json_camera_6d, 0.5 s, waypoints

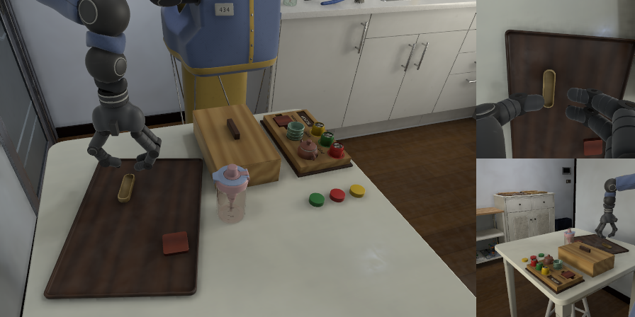R -267 17 852, -3 78 63, 100 -1 6, 33, tips 0 -29 158, 15 27 160, -15 27 160. Camera 636, 3 -78 -62
{"arm": {"position": [-0.267, 0.017, 0.852], "rotation": [-0.055, -0.626, 0.778, 0.998, -0.014, 0.060], "gripper": 0.033, "thumb": [0.000, -0.029, 0.158], "index": [0.015, 0.027, 0.160], "middle": [-0.015, 0.027, 0.160]}}

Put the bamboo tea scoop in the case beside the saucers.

{"arm": {"position": [-0.281, 0.056, 0.871], "rotation": [-0.043, -0.620, 0.783, 0.999, -0.005, 0.051], "gripper": 0.033, "thumb": [0.000, -0.029, 0.158], "index": [0.015, 0.027, 0.160], "middle": [-0.015, 0.027, 0.160]}}
